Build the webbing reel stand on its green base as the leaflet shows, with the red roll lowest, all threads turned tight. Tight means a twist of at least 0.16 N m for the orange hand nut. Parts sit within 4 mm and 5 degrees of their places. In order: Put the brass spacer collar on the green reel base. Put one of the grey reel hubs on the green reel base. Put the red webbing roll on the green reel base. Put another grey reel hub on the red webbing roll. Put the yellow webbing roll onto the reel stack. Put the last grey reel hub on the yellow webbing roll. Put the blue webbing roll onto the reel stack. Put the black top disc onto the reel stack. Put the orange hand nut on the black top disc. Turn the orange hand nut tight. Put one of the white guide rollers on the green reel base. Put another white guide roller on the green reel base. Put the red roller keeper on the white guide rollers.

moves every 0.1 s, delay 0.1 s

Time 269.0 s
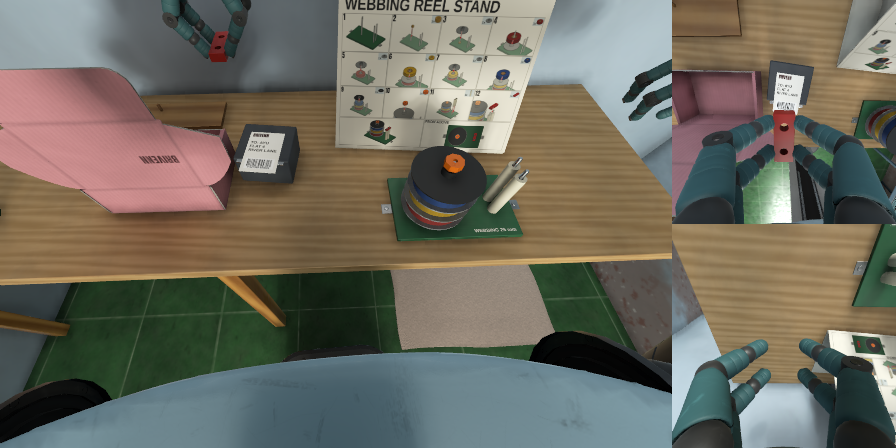C560 R638578353498597525400500494032t518476631i519524631m481523631r481477631e618552270 L459553356500600500600500504016t518516630i519484630m481484630r481516630e421512289

B484434500
B484433500
B484433500
B484434500
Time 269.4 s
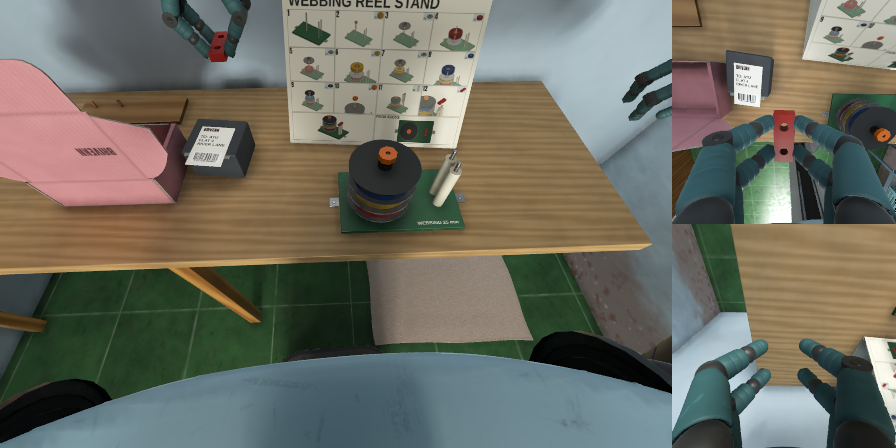C560 R638578353498597525400500494032t518476631i519524631m481523631r481477631e618552270 L459553356500600500600500504016t518516630i519484630m481484630r481516630e421512289

B485435500
B485435500
B485436500
B485438500
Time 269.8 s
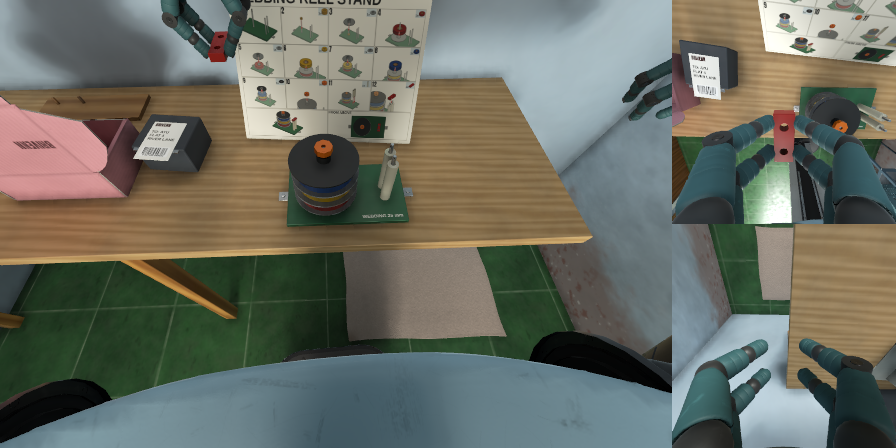C560 R638578353498597525400500494032t518476631i519524631m481523631r481477631e618552270 L459553356500600500600500504016t518516630i519484630m481484630r481516630e421512289

B485441500
B486443500
B487445500
B488448500
